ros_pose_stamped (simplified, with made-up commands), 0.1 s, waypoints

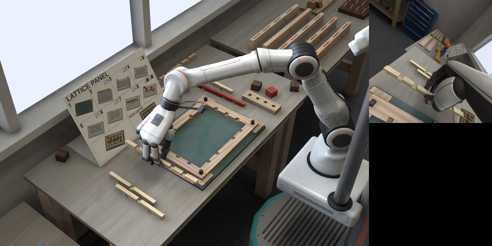R 502 501 81, 0 2 -100, 1 100 2, 9, tips 21 50 176, 34 79 178, 8 81 177, -14 60 79, -31 59 72. Base. Camera -312 1368 1318, 47 -58 -67, -78 -63 0
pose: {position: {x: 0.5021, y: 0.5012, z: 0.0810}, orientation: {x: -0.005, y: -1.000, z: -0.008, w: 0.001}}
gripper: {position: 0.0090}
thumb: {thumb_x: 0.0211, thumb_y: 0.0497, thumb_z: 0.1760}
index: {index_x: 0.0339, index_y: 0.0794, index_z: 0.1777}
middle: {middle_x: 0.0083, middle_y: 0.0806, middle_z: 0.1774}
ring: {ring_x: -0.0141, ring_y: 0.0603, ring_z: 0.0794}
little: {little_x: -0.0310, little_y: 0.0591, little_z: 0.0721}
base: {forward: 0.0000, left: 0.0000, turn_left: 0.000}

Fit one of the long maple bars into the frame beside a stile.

pose: {position: {x: 0.4957, y: 0.4745, z: 0.0828}, orientation: {x: -0.083, y: -0.996, z: -0.007, w: 0.000}}
gripper: {position: 0.0000}
thumb: {thumb_x: 0.0227, thumb_y: 0.0635, thumb_z: 0.1717}
index: {index_x: 0.0327, index_y: 0.0728, index_z: 0.1756}
middle: {middle_x: 0.0080, middle_y: 0.0747, middle_z: 0.1747}
ring: {ring_x: -0.0143, ring_y: 0.0606, ring_z: 0.0791}
little: {little_x: -0.0304, little_y: 0.0590, little_z: 0.0721}
base: {forward: -0.0001, left: 0.0000, turn_left: 0.001}
